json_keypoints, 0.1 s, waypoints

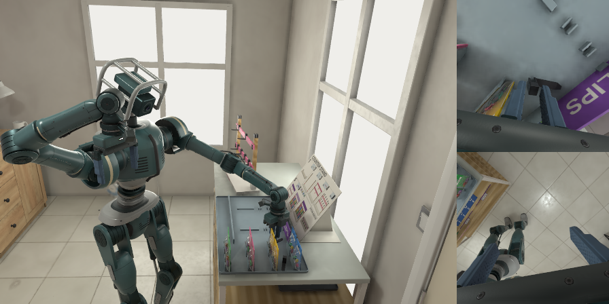R 333 -338 509, 1 0 -100, 0 -100 0, 110. L 616 234 44, 0 0 -100, 41 91 0, 23. Base. Camera 1034 -897 933, -47 79 -38, 85 52 3
{"right": {"points": [332.1, -337.3, 629.2, 332.8, -272.6, 509.1, 333.0, -402.6, 509.4]}, "left": {"points": [615.3, 234.1, 164.1, 624.7, 253.5, 44.1, 606.8, 214.3, 44.1]}, "base": [0.0, 0.0, 0.000]}

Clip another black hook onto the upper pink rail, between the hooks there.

{"right": {"points": [333.3, -337.5, 629.1, 333.2, -272.4, 509.2, 333.3, -402.4, 509.0]}, "left": {"points": [615.0, 234.5, 164.8, 619.9, 243.2, 44.8, 611.5, 225.0, 44.8]}}
